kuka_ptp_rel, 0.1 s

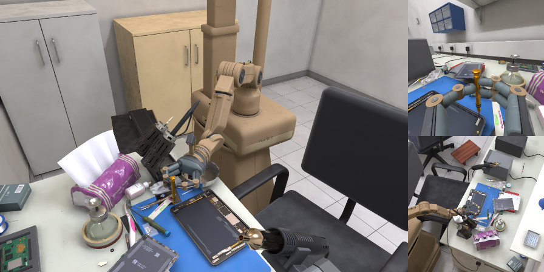R joints 53 61 85 21 -66 107, 404 -473 844, 57 -82 1, -82 -57 0, 2, tips 0 -7 107, 10 10 110, -10 10 111. Torso joints 274. Camera 892 -659 1337, -73 40 -55, 49 87 0

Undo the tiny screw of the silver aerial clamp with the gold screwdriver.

PTP_REL {A1 0.79, A2 -0.17, A3 -0.01, A4 -2.51, A5 0.14, A6 1.41}
GRIP(0.0)
